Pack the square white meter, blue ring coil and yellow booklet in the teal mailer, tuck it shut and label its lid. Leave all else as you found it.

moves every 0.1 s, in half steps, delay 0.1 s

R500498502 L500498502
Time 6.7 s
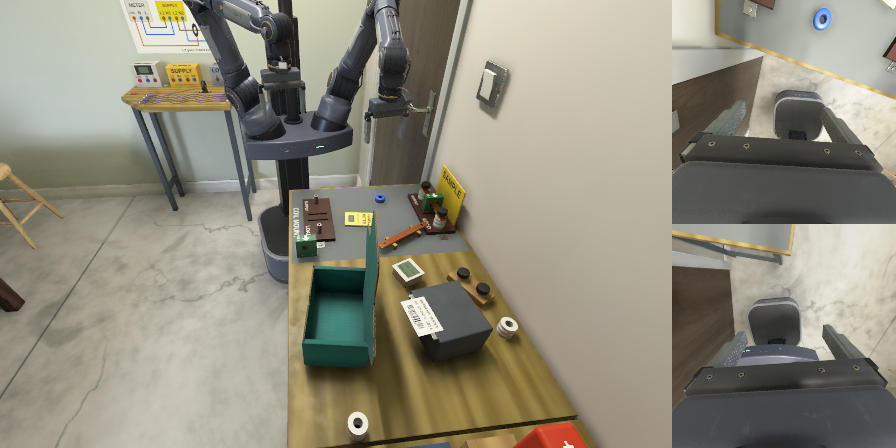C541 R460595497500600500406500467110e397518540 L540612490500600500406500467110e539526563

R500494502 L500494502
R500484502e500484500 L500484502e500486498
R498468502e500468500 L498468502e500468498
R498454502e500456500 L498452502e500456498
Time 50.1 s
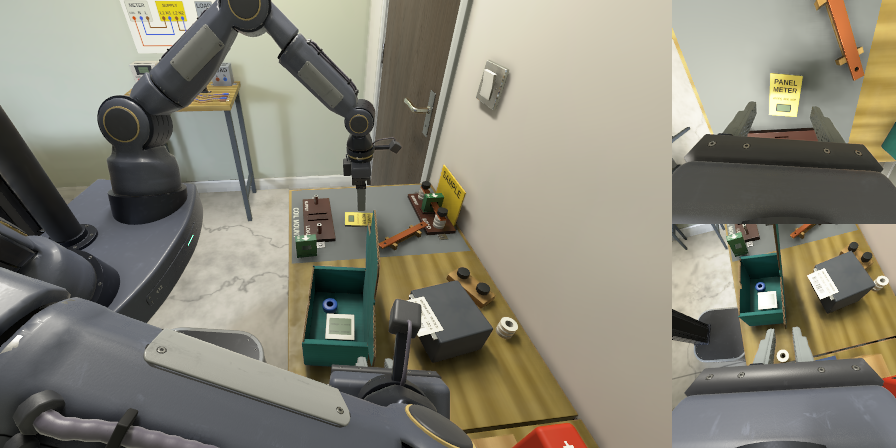C541 R514604300504574567600500494024e442526270 L519631429507600500497500400078e456519437

L498576500
L498560500500500500500
L496538500
L498520500
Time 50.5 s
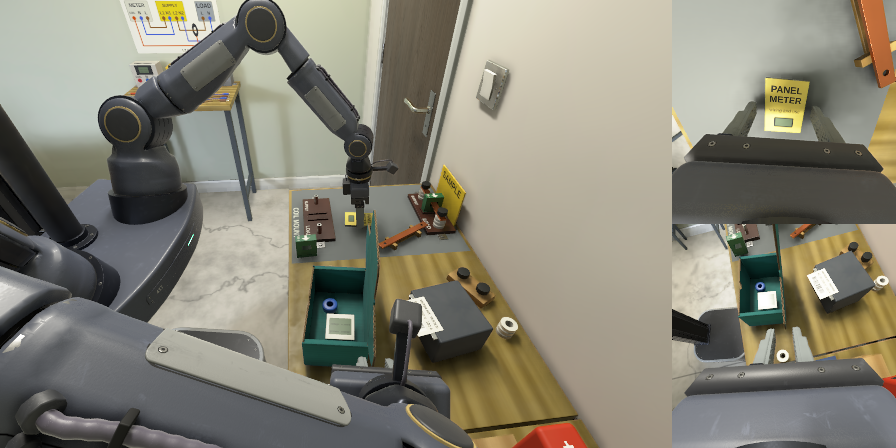C541 R514604300504575567600500494024e442526270 L519645429507600500497500400078e462527436

hold
hold
hold
L498502500500500500497
L498500500
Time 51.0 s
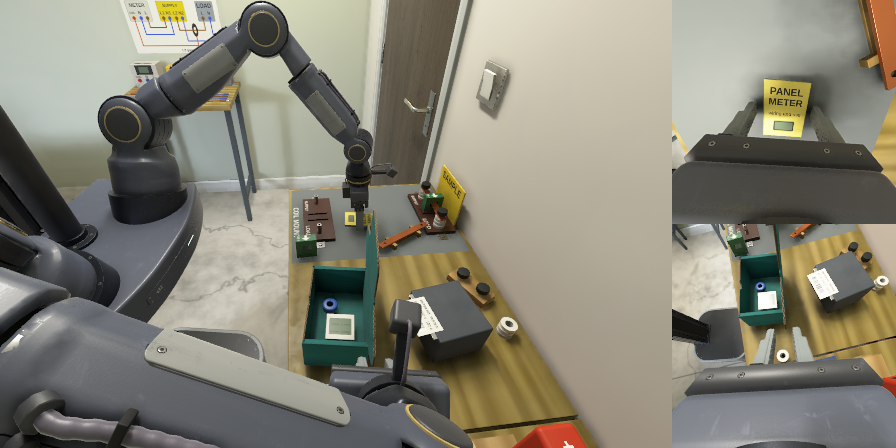C541 R514604300504574567600500494024e442526270 L519647429507600500497500400078e463529436

L498486500
L498468500500500500497
L494442492
L489426481500500500497
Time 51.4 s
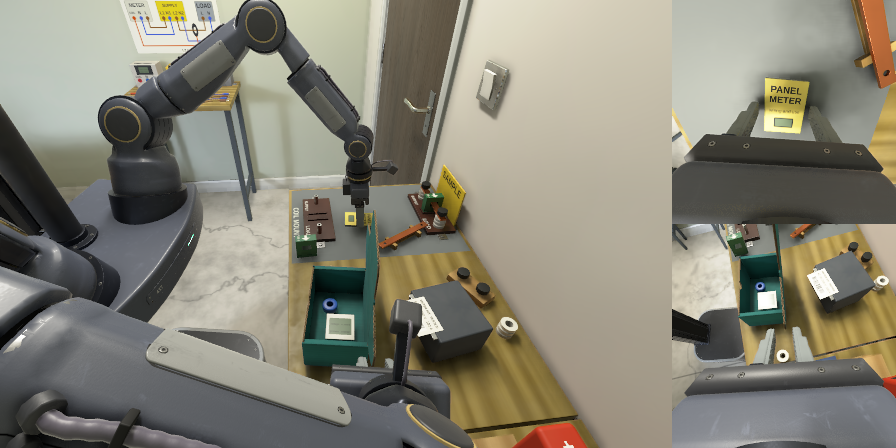C541 R514604300504575567600500494024e442526270 L519643428507600500497500400072e462527436

L480430457
L471446433500500500497
L462460412
L458468404500500500497
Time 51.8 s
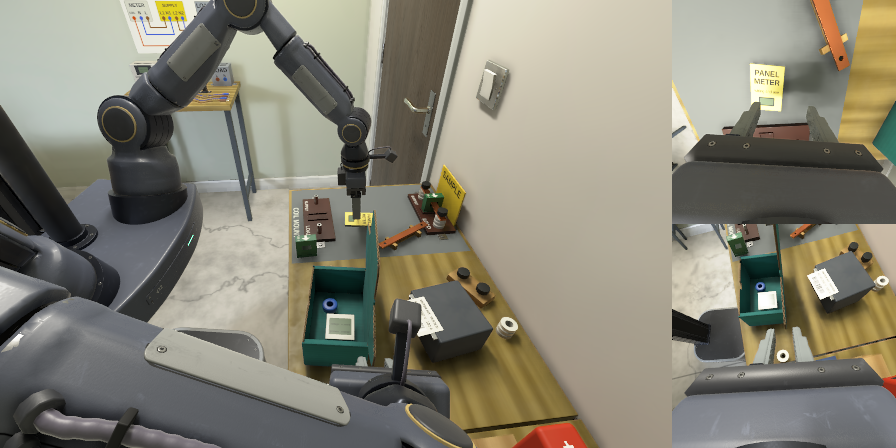C541 R514604300504574567600500494024e442526270 L515630418507600500497500400066e456517432

L454470398
L454472398500502500497
L457474396
L461476396498500500497
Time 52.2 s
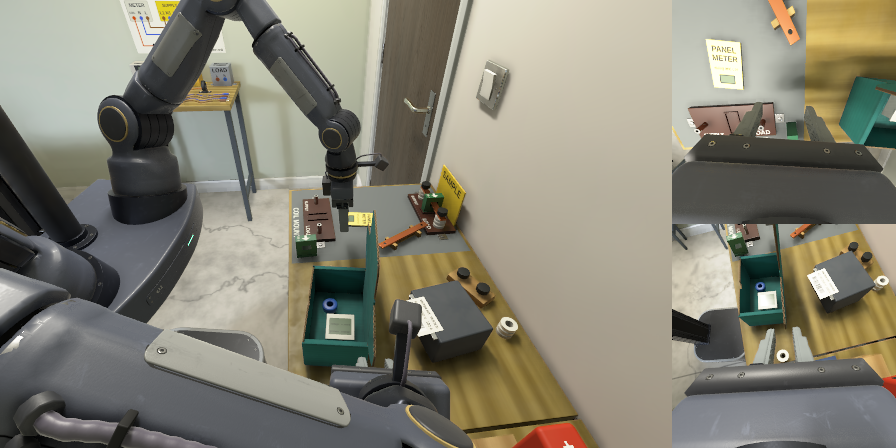C541 R514604300504574567600500494024e442526270 L506624397507600500496500400060e451510421

L471480397
L481484391500500502497
L493490392
L501492386500502500497
